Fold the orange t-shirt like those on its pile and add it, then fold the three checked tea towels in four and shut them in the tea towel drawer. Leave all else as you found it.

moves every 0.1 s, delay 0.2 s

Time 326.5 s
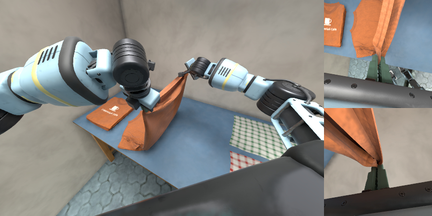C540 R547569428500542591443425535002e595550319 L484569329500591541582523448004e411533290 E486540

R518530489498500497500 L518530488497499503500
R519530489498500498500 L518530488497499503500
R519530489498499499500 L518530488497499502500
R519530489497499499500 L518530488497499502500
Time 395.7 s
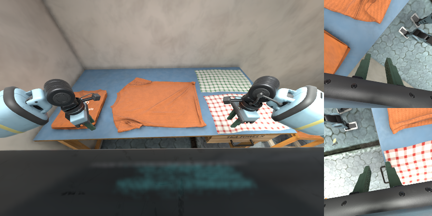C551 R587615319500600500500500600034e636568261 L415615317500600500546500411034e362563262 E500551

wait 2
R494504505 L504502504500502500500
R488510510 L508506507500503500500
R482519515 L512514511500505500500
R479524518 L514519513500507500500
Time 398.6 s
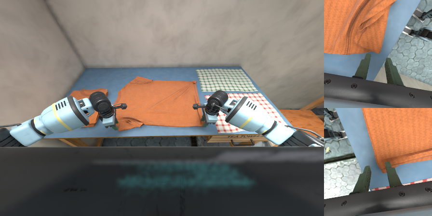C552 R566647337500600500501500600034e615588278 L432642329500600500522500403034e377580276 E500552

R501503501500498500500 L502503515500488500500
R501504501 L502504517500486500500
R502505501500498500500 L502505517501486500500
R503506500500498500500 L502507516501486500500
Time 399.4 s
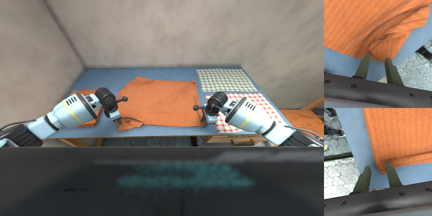C552 R567650337500600500496500600034e614588278 L433646341500600500553500415034e384583282 E500552

R502509500500497500500 L502511508500491500500
R502506500500498500500 L500507504
L500503502501499500500
hold
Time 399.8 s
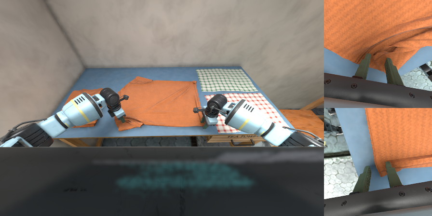C552 R568654337500600500491500600034e614589277 L434651346500600500567500426034e389586284 E500552

L500500500500500500500
hold
hold
R501500500 L499500499500499500500
R502501500 L498501497500497500500
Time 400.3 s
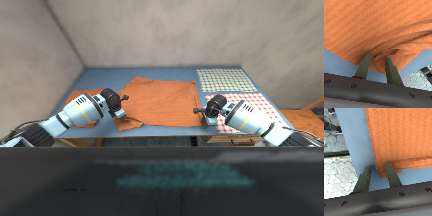C552 R568655337500600500490500599034e614589277 L434652346500600500568500426034e390587284 E500552

R503502501 L497503496500494500500
R504502501 L497505496500493500500
R503502500 L498507497500495500500
R501503500 L499507498
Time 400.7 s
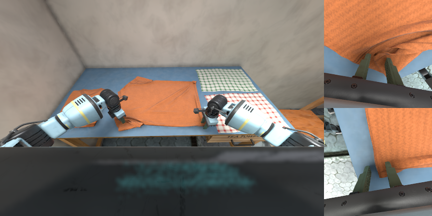C552 R569655338500600500490500599034e614589277 L433653345500600500572500430034e389587283 E500552

L500507499
R499502500 L500506500
hold
L500501500500500500492
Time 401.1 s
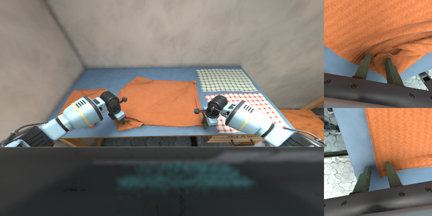C552 R570656337500600500490500599034e614589277 L432656345500600500574500433034e389588282 E500552

L501500499
L502500498500500500486
L503500498
L503500498500500500490
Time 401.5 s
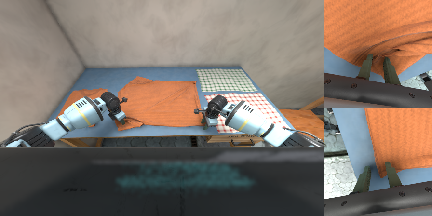C552 R570656337500600500490500599034e614589277 L433656344500600500574500433020e389588282 E500552

L503500498500500500491
L502500498500500500495
L502500498500500500495e498497501
L502500498
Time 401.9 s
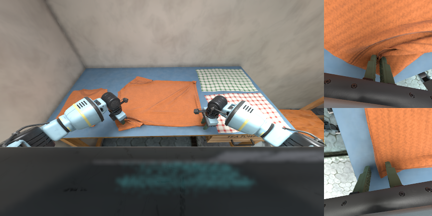C552 R570656337500600500490500599034e614589277 L434656344500600500574500433010e389589282 E500552

L501500498
L501500499
hold
hold
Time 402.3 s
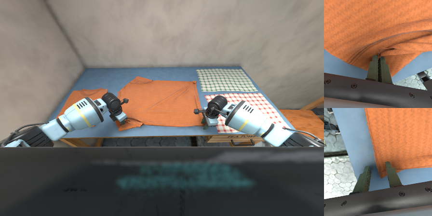C552 R570656337500600500490500599034e614589277 L434656342500600500574500433004e389588282 E500552

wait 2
R500502500
R500503500
R500503500
R500503500
hold
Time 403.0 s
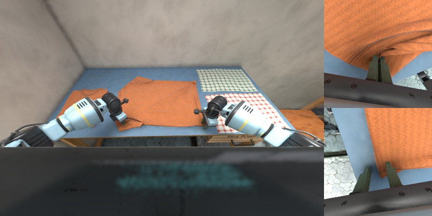C552 R570657337500600500490500599034e614590277 L434656343500600500574500433004e389588282 E500552

R500503500500500500495
R500503501
R500503502500500500494
R500503502
R500503502499500500495
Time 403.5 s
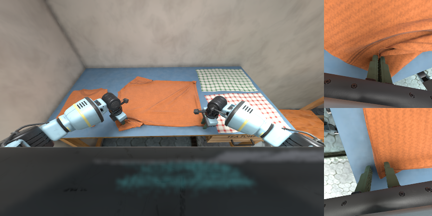C552 R569657338500600501490499599028e614590277 L434656343500600500574500433004e389588282 E500552

R500502503
R500502503499500500493
R500503503
R500503503500500500495
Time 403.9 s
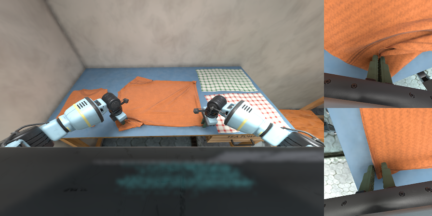C552 R569657339500600501490499599018e613590277 L435656343500600500574500433004e389588282 E500552

R500502503500500500495
R500502503
hold
R500503501
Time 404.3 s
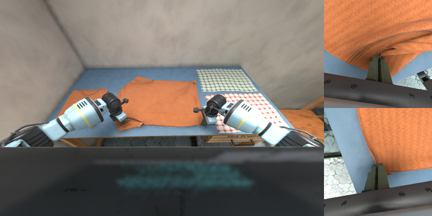C552 R569657341500600501490499599003e613590278 L435656343500600500574500433004e389588283 E500552

hold
hold
hold
R501501500 L500494498499502500500
R501499499 L500488496499505500500
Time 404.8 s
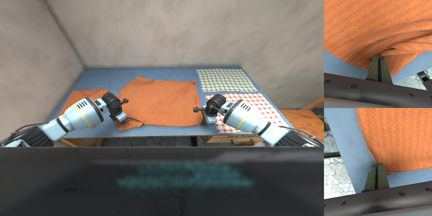C551 R569657341500600501490499599003e612590279 L434656343500600500574500433004e389588283 E500552

R501497498499500500500 L501483493500509500500
R500496498 L501482489500511499500
R500496499500501500500 L501483486500513499500
R500497499 L502486485499514500500
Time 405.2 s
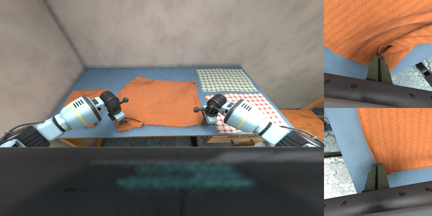C552 R569656340500600500490500600003e613589278 L435650340500600500567500426004e387586282 E500552

R500498499500502500500 L503489483499515500500
R500498499 L504490482500515500500
R501498499500502500500 L504493481500514500500
R501498499 L504496480500514500500
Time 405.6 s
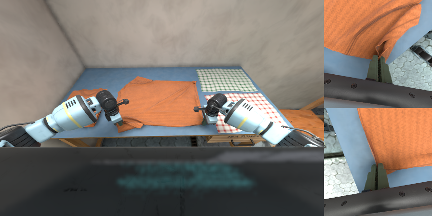C552 R569655340500600500492500600003e613589278 L436645333500600500550499413004e382583280 E500552

R501499498500501500500 L505499480501515500500
R500499499501502500500 L506500481502515500500
R501499499502502500500 L506501481503514500500
R501498499 L506502480503514500500
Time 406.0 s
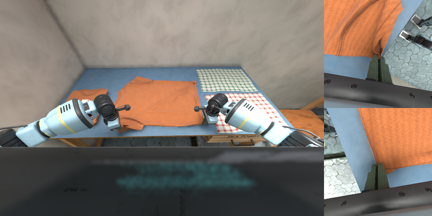C552 R570654339500600500494500600003e614589278 L438643325500600501530501405004e379582277 E500552

R501499498501502500500 L507503479503514501500
R500499498502502500500 L508503479504513500500
R501499498503502500500 L507504479505511500500
R502498498503503500500 L506505479505509501500
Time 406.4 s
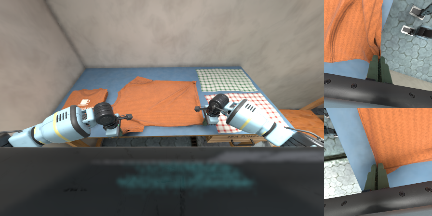C552 R570653339500600503497497600003e615589277 L441644316500600506510506401004e376582273 E500552

L506506483504507501500
R501500499501501500500 L504505488503505500500
hold
L500501498
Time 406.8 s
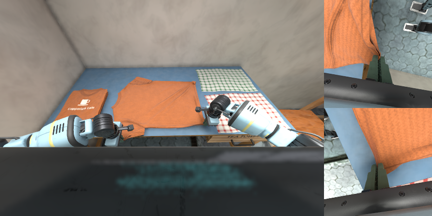C552 R570653338500600506500494600003e617588275 L443646309501599513497513401004e374583269 E500552

hold
hold
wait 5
R500499494 L500501497499500500500
R500498487 L500502494
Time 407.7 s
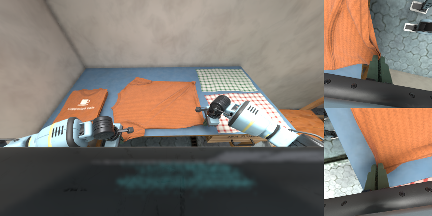C552 R571653338500600507500493600003e617588274 L443646307501599513496513401004e374583268 E500552

R501497480500501499500 L500503489498500501500
R501497477 L500504485497500501500
R500498476499500500500 L501503482496500501500
R500499475497500501500 L501503480496499500500
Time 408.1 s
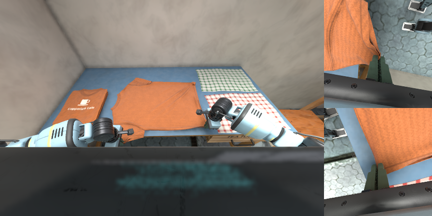C552 R571652332501600507501493600003e619588272 L443647304500599511496511401004e373583268 E500552

R501499476497500500500 L502502478496499500500
R501500477497500500500 L501502475496499500500
R501500477497500500500 L502501471496498500500
R500500478497500500500 L502501470496498500500
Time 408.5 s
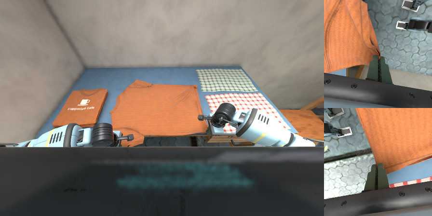C552 R571651322501600504501496600003e624587266 L444648295500600505497505400004e373584266 E500552

R501500483 L502501475497499500500
R501500489498500500500 L501500483498500500500
R501500495 L501500491498500500500
R500500498
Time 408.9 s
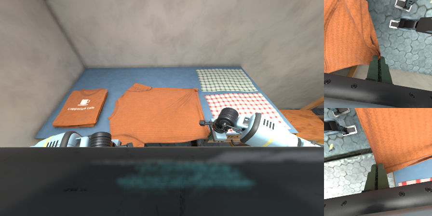C552 R571651314501600501501499600003e627586263 L445649284500600501500501400004e372586262 E500552

hold
L500500500
hold
hold
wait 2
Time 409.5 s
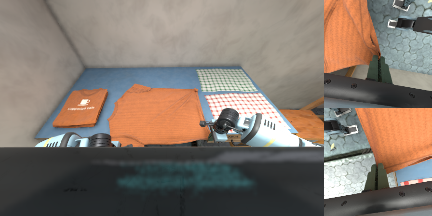C552 R571651313501600499501501600003e627585262 L445649283500600499500499400004e372586262 E500552

hold
L500494505e500495506
R500499501499500501500 L500488510499501500500
R501497501498500501500 L500481516498502500500
R501496502497500500500 L501478519497501500500
R500496504497500500500 L501476522498501500500
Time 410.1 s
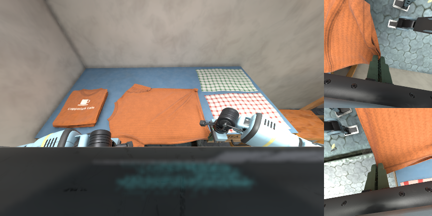C552 R571651313500600499501501600003e627585262 L445645286500600499499499400004e372584264 E500552

R499495507 L501476522498500500500
R500494509498501500500 L500476523497500500500
R499493510497501500500 L501476524497500500500
R499493512497501500500 L501477524497500500500
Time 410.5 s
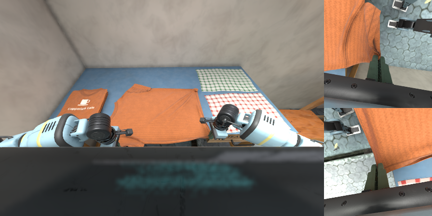C552 R571649315500600495501505600003e626585264 L445635295500600495498495400004e373581270 E500552

R500493512497501500500 L501478524497500500500
R500493511498500500500 L501479524497500500500
R500493509498500500500 L500480525498500501500
R501493509497500500500 L501480526498500501500
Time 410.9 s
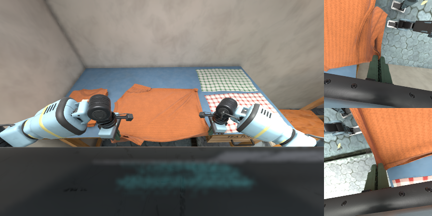C552 R571646320500600491502509600003e624585269 L446625305500600491498491400004e376577277 E500552

R500493510497500500500 L501481526497500500500
R500493510497500500500 L501481526497500500500e509483518
R500493510497500500500 L500481527497500500500e508478519
R500493510497500500500 L500480528497500500500e509475519
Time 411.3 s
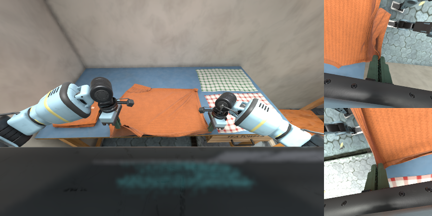C552 R571643324499599487502513599003e621585272 L446617316500599486498486401004e380574284 E500552

R501494510497500500500 L501481528497500500500e511478519
R501494510497500500500 L501482528497500500500e512477518
R500496509496500500500 L501488527497500500500e514482516
R500499510495500500500 L500498527496500500500e517491515
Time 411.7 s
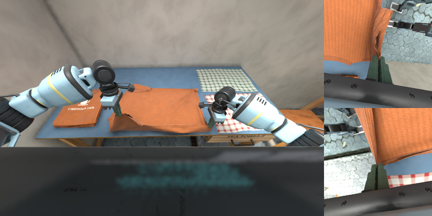C552 R572640328499598482502518598003e619584277 L446608328500598482498482402004e384564292 E500552

R500503509494500500500 L500509524494500501500
R500506506494500500500 L500515518494500501500
R500504504496500500500 L501512513496500500500
R500502502 L500508506
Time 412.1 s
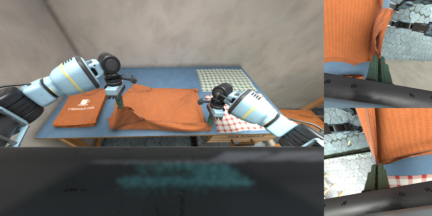C552 R571640332499597474503526597003e614584281 L447609339499597474498474403004e392560299 E500552

hold
hold
hold
hold
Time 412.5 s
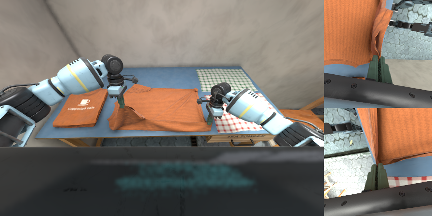C552 R571641333499596472503528596003e612584283 L447612341499596472498472404004e395562301 E500552

hold
hold
L500500501
hold
hold
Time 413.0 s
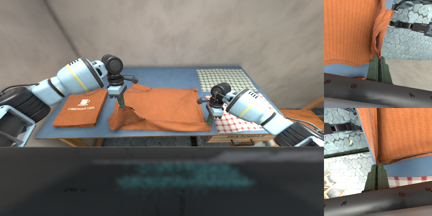C552 R571641333499596472503528596003e612584283 L447612341499596472498472404004e395562301 E500552

hold
hold
hold
hold
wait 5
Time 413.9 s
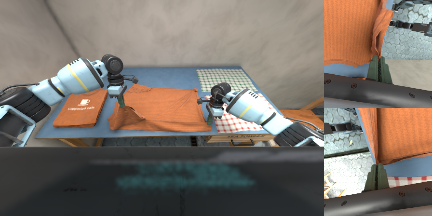C552 R571641333499596472503528596003e612584283 L447612342499596472498472404004e395562301 E500552

L500500499
R500500499 L500500498 B501500500
R500500497 L500500497 B503500500
R500500496 L500500497 B504500500
R499500495 L500500496 B505500500
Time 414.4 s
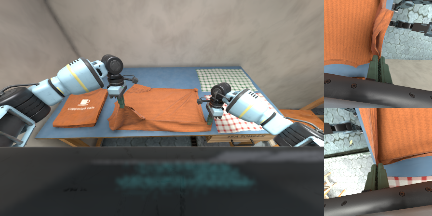C552 R571641333499596472503528596003e612584283 L447612341499596472498472404004e395562301 E500552

R499500494 L499500494 B507499500
R500500492 L499500492 B508499500
R500500491 L500501491 B509499500
R500500490 L500501490 B510500500
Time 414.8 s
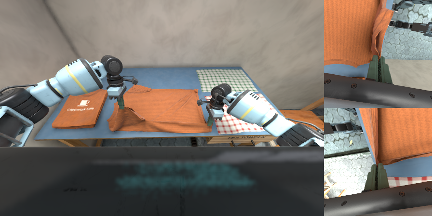C552 R571641331499596472503528596003e614584282 L447612339499596472498472404004e394562300 E500552

R499500489 L499500489 B511499500
R499500489 L498500488 B511499500
R500500488 L499500487 B512499500
R499500486 L500500487 B514499500
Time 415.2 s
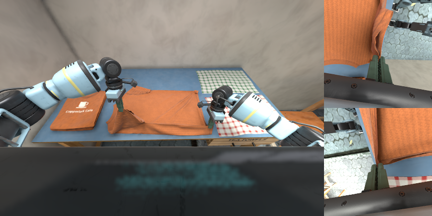C552 R571641326499596472503528596003e616585279 L446612335499596472498472404004e391563298 E500552

R499500485 L499500486 B515499500
R499500485 L499500486 B515499500
R499500485 L499500485 B515499500
R499500484 L499500483 B516499501
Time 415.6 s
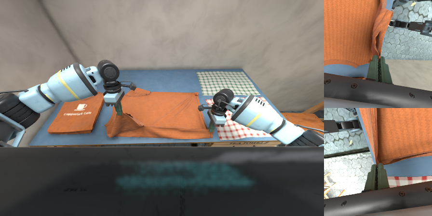C552 R571641320499596472503528596003e619585276 L446612329499596472498472404004e388563295 E500552

R499500483 L499500483 B517499501
R499501483 L499500484 B517499500
R499501484 L499500483 B517499500
R499500483 L499500482e492497493 B517499500
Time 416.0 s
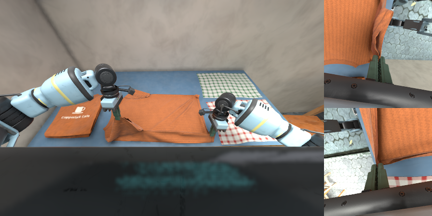C551 R570641314499596472502528596003e622584272 L445612322499596472498472404004e384564292 E500552

R499499482 L499500483 B517499500
R499500483 L499500484 B517499500
R499501483499500501500 L499501483499500500500 B517499500
R499500484 L498500483 B516499500
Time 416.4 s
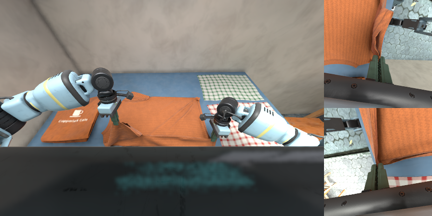C552 R570641306499596472502528596003e625584268 L445612315499596472498472404004e381563290 E500552

R499499484 L498499484 B516499500
R499500484 L499500484 B516499500
R499500485 L499500485 B515499500
R499500486 L499500486 B514499500
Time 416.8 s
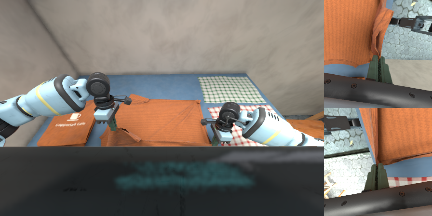C552 R569641299498596472502528596003e627583264 L444612308499596472498472404004e378564286 E500552

R499500486 L499500486 B514499500
R499500487 L499500487 B513499500
R499500488 L499500489 B512499500
R500500489 L500500489 B511499500
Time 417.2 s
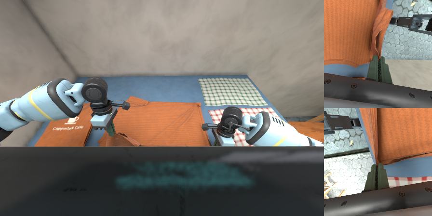C552 R569641293498596472502528596003e629582261 L444612302499596472498472404004e375564284 E500552

R500500490 L500500489 B510499500
R500500491 L499500491 B509499500
R499500492 L499500493 B508500500
R499500493 L500500493 B506500500
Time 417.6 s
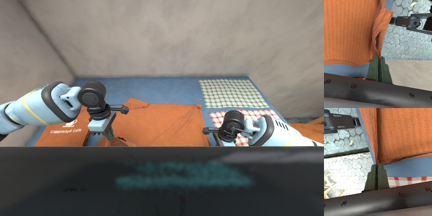C552 R568642288498596472502528596003e631582259 L444612297499596472498472404004e374564282 E500552

R499500495 L499500494 B505500500
R500500496 L499500496 B504499500
R501500497 L500499498 B503499500
L501500499
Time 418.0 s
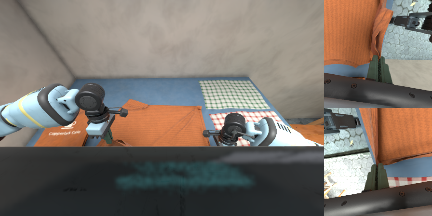C552 R568641285498596472502528596003e632581257 L443612294499596472498472404004e373564281 E500552

hold
hold
hold
hold
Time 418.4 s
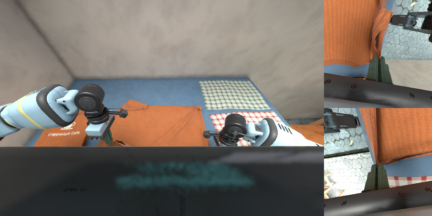C552 R568642285498596471502529596003e632581257 L443612293499596471498471404004e373564280 E500552

hold
hold
hold
hold
